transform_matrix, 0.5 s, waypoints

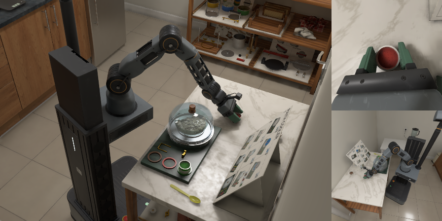R 451 -417 32, 37 -68 -63, -89 -46 -2, 48. Base. Camera -742 -1157 1222, 52 55 -65, 74 -68 2
matrix: 0.283 -0.886 0.368 0.451 -0.568 -0.464 -0.680 -0.417 0.773 -0.017 -0.635 0.032; gripper: 0.048
base: 0.000 0.000 0.000

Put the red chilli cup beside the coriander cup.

matrix: 0.282 -0.890 0.357 0.445 -0.572 -0.455 -0.683 -0.420 0.770 -0.012 -0.637 0.082; gripper: 0.038
base: 0.001 0.000 0.001
